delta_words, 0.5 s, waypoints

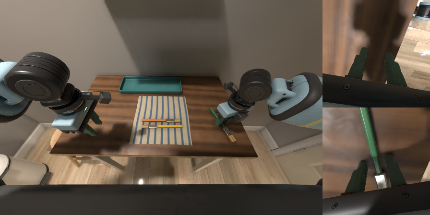R 263 411 232, 1 100 0, 95 -1 30, 34. L -227 337 170, 0 100 0, -1 0 -100, 32. Base. Head 0 53. Camera 426, 0 80 60, 100 0 0

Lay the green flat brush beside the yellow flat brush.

R right 0 close 34 B500500500 E500499
